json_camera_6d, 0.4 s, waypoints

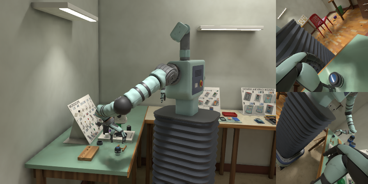R 214 73 1968, -2 98 18, -36 16 -92, 59, tips 12 -10 103, 12 88 104, 5 37 62. L -124 297 1406, -2 98 17, -99 -4 10, 54, tips 12 -6 105, 20 -73 105, 6 -73 106. Base. Camera 631, 2 -98 -17
{"right": {"position": [0.214, 0.073, 1.968], "rotation": [0.932, 0.081, -0.354, -0.362, 0.159, -0.918], "gripper": 0.059, "thumb": [0.012, -0.010, 0.103], "index": [0.012, 0.088, 0.104], "middle": [0.005, 0.037, 0.062]}, "left": {"position": [-0.124, 0.297, 1.406], "rotation": [-0.108, 0.172, -0.979, -0.994, -0.035, 0.103], "gripper": 0.054, "thumb": [0.012, -0.006, 0.105], "index": [0.020, -0.073, 0.105], "middle": [0.006, -0.073, 0.106]}, "base": [0.000, 0.000, 0.000]}

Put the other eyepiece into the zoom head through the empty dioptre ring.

{"right": {"position": [0.214, 0.073, 1.968], "rotation": [0.932, 0.081, -0.354, -0.362, 0.160, -0.918], "gripper": 0.059, "thumb": [0.012, -0.010, 0.103], "index": [0.012, 0.088, 0.104], "middle": [0.005, 0.038, 0.063]}, "left": {"position": [-0.123, 0.347, 1.416], "rotation": [-0.110, 0.172, -0.979, -0.994, -0.033, 0.106], "gripper": 0.054, "thumb": [0.012, -0.006, 0.105], "index": [0.020, -0.073, 0.105], "middle": [0.005, -0.073, 0.106]}, "base": [0.000, 0.000, 0.000]}
